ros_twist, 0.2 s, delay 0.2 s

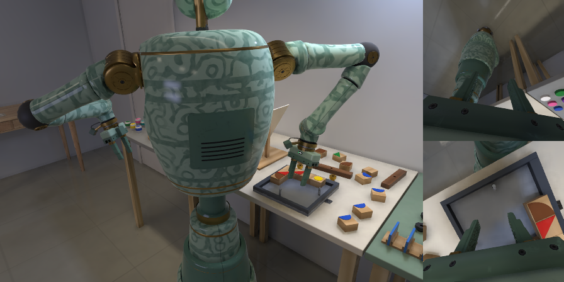R 13 -335 71, -8 26 -96, 95 30 0, 55. L 308 306 142, -17 -30 -94, 87 -50 0, 58. Base. Camera -827 173 628, 90 -20 -38, -23 -97 -4

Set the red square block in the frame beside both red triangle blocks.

right_twist: {linear: {x: 0.000, y: 0.000, z: 0.000}, angular: {x: 0.00, y: 0.00, z: 0.00}}
right_gripper: {position: 0.055}
left_twist: {linear: {x: 0.000, y: 0.000, z: 0.000}, angular: {x: 0.00, y: 0.00, z: 0.00}}
left_gripper: {position: 0.058}
cmd_vel: {linear: {x: -0.061, y: -0.040}, angular: {z: -0.58}}
